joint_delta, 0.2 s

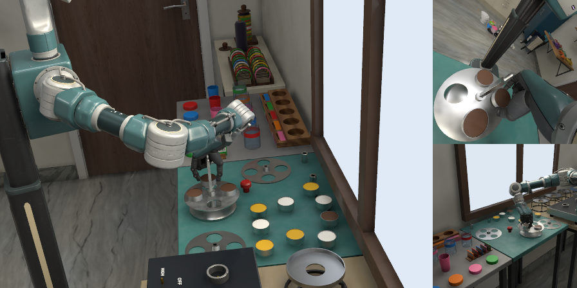R joints 72 54 -86 92 113 -94 -112, 427 -207 880, 0 0 -100, -86 50 0, 29, tips 14 16 125, 15 74 125, 6 45 63, -10 42 56, -22 41 51. Torso joints 703. Base. Camera 23 -1631 1745, 26 85 -46, 94 -34 -9

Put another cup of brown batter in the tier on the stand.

R494498499497496505496484t501513498i501488498m500500501r500500500l500500500
